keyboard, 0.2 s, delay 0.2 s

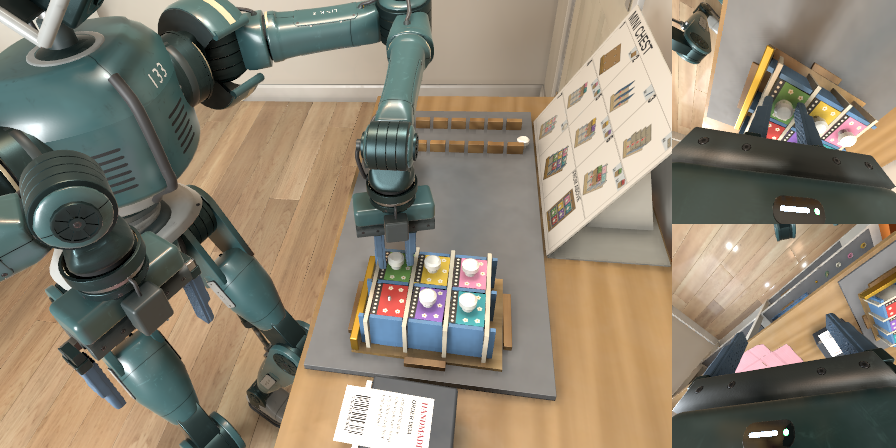R -236 449 312, 0 100 0, 60 0 80, 110. L 23 604 562, 0 100 -1, 100 0 5, 31. Base. Camera 706, -8 68 73, 99 11 0

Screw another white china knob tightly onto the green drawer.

L> q25
